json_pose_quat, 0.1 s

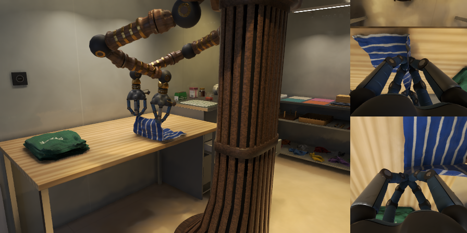R 690 68 949, 0 0 -100, -71 70 0, 1, tips 0 -13 174, 12 1 173, 0 8 171, -8 -3 171. L 464 68 948, 19 0 -98, -69 71 -13, 0, tips 0 7 180, 14 -5 181, 2 -11 182, -11 1 184. Base. Camera -670 1101 1319, 68 -70 -22, -72 -69 0
{"right": {"position": [0.690, 0.068, 0.949], "rotation": [0.002, 0.384, -0.923, 0.001], "gripper": 0.001, "thumb": [0.000, -0.013, 0.174], "index": [0.012, 0.001, 0.173], "middle": [0.000, 0.008, 0.171], "ring": [-0.008, -0.003, 0.171]}, "left": {"position": [0.464, 0.068, 0.948], "rotation": [0.088, -0.379, 0.920, -0.036], "gripper": 0.000, "thumb": [0.000, 0.007, 0.180], "index": [0.014, -0.005, 0.181], "middle": [0.002, -0.011, 0.182], "ring": [-0.011, 0.001, 0.184]}, "base": [0.000, 0.000, 0.000]}

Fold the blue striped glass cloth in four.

{"right": {"position": [0.690, 0.081, 0.932], "rotation": [0.006, 0.384, -0.923, -0.001], "gripper": 0.000, "thumb": [0.000, 0.008, 0.159], "index": [-0.019, 0.000, 0.149], "middle": [0.000, -0.019, 0.150], "ring": [0.019, 0.000, 0.150]}, "left": {"position": [0.464, 0.081, 0.931], "rotation": [0.084, -0.379, 0.921, -0.036], "thumb": [0.000, -0.029, 0.152], "index": [-0.038, 0.000, 0.138], "middle": [0.000, 0.041, 0.137], "ring": [0.048, 0.000, 0.137]}}
